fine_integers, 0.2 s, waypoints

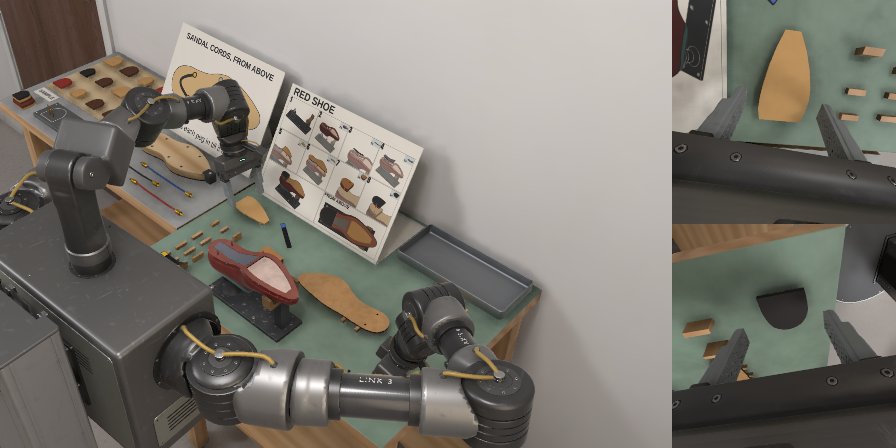R 409 -311 873, 0 30 -95, -100 0 0, 82. L 670 327 851, -4 -24 -97, -99 15 0, 77. Camera -370 -816 2063, 59 48 -65, 64 -77 1
40917,-31090,87346,-20539,20543,3204,8201,66961,32711,85062,19161,-22367,2333,7700

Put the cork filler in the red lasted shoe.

40914,-31093,87350,-20539,20541,3204,8201,66828,32308,83543,19174,-22372,2339,7700
